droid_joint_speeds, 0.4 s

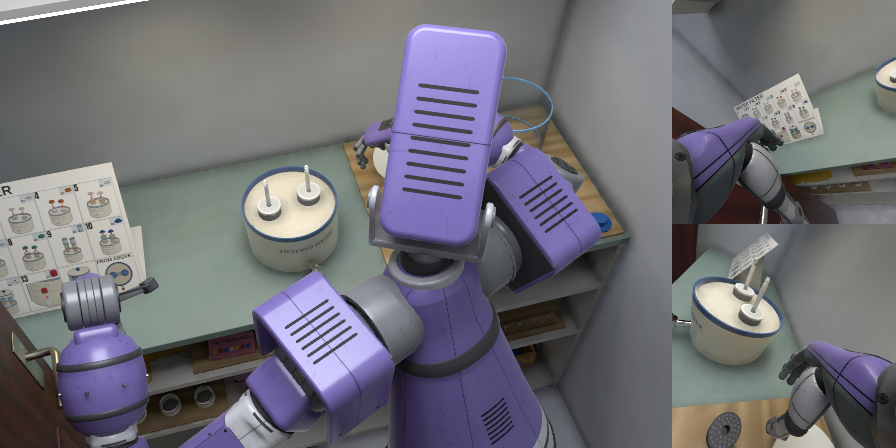R joints 41 52 -20 94 67 -65 -19, 506 -306 138, 1 0 -100, 84 55 1, 56, tips 14 11 124, 24 82 126, 7 82 125, -10 40 66. L joints 21 60 25 127 63 -96 21, 392 376 312, 0 0 -100, -100 0 0, 96, tips 15 12 123, 21 -106 124, 4 -106 125, -13 -107 122. Torso joints 497. Base. Camera -337 417 1307, 51 -36 -78, -61 -80 -3

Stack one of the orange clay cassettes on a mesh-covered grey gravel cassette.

[-0.58, 0.26, 0.28, -0.21, 0.55, 0.28, -0.81, 0.42, 0.000, 0.000, 0.000, 0.000, 0.000, 0.000, 0.000, 0.000, 0.000, 0.000, 0.000, 0.000, 0.00, 0.00, -0.01, 0.00, 0.00, 0.00, 0.00, 0.00, 0.000, 0.000, 0.000, 0.000, 0.000, 0.000, 0.000, 0.000, 0.000, 0.000, 0.000, 0.000, 0.000, 0.000, 0.000, 0.000]
